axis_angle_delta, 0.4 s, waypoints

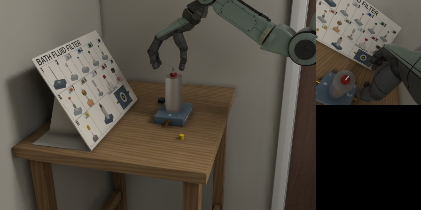R 696 -8 171, 0 8 -100, 100 8 0, 71, tips 19 11 149, 28 101 150, 5 102 150, -16 102 145. Base. Camera 223 1148 522, 38 -85 -37, -92 -40 -2

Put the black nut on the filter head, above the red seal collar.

position: 4.3 -5.3 -7.1; rotation: -0.98 -0.07 0.20 3.2; gripper: 5.6; thumb: 0.0 0.6 0.0; index: 0.0 -0.6 0.0; middle: 0.0 -0.6 0.0; ring: 0.0 -1.0 0.0
base: 0.0 0.0 0.0
